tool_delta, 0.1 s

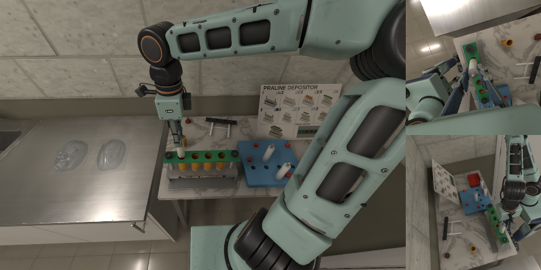R -82 374 330, 0 100 0, -3 0 100, 25. Base. Camera 647, 0 74 68, 100 0 0

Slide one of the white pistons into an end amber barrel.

R500500502500500500492
